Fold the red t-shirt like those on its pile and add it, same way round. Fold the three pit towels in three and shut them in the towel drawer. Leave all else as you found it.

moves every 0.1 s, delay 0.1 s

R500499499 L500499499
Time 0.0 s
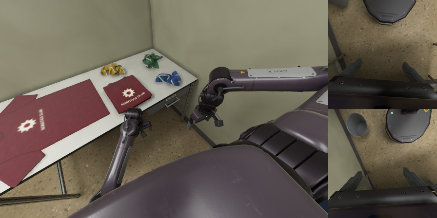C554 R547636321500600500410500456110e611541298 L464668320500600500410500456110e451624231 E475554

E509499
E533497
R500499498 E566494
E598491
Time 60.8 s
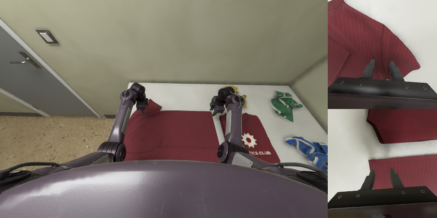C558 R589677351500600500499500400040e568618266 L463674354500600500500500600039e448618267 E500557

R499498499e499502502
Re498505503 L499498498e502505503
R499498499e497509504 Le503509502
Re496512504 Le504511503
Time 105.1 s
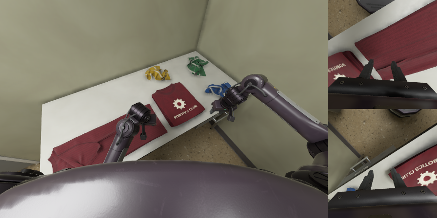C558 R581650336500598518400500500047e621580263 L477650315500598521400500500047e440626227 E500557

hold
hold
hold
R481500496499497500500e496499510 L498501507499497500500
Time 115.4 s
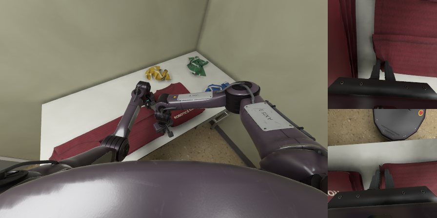C558 R499676315499600500414499448012e565575305 L470676361500600500414500449011e452615272 E500557

R500501499500500500495
hold
hold
hold
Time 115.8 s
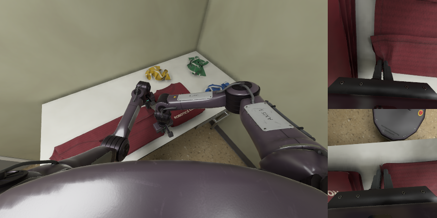C558 R499676315499600500414499448007e565575305 L470676361500600500414500449004e452615272 E500557

hold
hold
hold
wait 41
R499492498 L498492498
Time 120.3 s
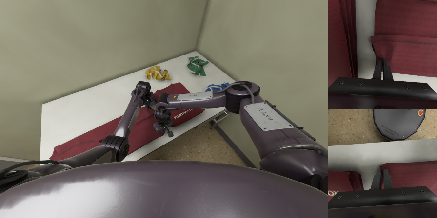C558 R499676315499600500414499448007e565575305 L470676361500600500414500449004e452615272 E500557

R497483496500500499500 L495483496
R495479496 L493479495
R495479495501500498500 L492479495501500499500
R491482493502500497500 L491482493501500498500
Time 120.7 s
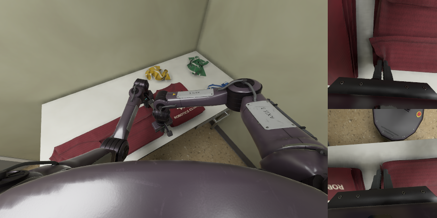C558 R497668313501600500414501448006e564571306 L467668360501600501414501449004e451617269 E500557

R488485493502500496500e478486505 L489484492502500496500
R487486492502500495500e473480506 L487486492503500495500
R487485491503500495500e472480504 L487486492503500495500
R487485491503500495500e471480502 L488486491502500496500
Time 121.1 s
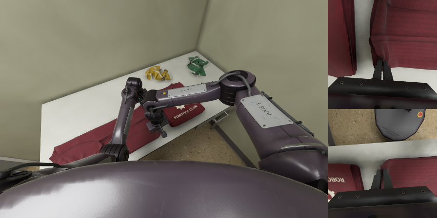C558 R492661310507600504415508448006e554564308 L462661356508600505414509449004e453619264 E500557

R488486492503500495500e469480500 L487485491502500496500
R488486491503500495500e469481498 L487486491503500495500
R489486492503500495500e473482497 L489487492503500496500
R494492495e484489498 L494492495502500498500
